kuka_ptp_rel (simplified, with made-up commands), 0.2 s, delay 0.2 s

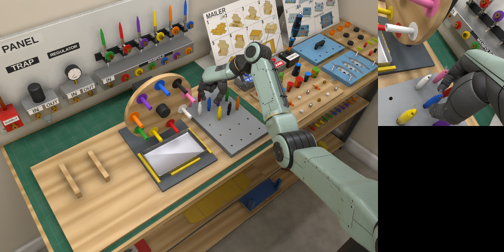R joints 101 56 54 35 -88 -54, 71 -755 898, 5 -4 -100, 76 -65 7, 14, tips 19 33 149, 20 80 150, 8 52 89, -13 48 80. Torso joints 513. Base. Camera 517 27 1732, -28 -61 -74, -92 39 3

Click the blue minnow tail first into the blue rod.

PTP_REL {A1 -0.02, A2 -0.11, A3 -0.48, A4 0.01, A5 0.47, A6 -0.30}
GRIP(0.0)
SET_thumb({thumb_x 0.1, thumb_y 3.6, thumb_z 0.0})
SET_index({index_x 0.9, index_y -4.2, index_z 0.1})
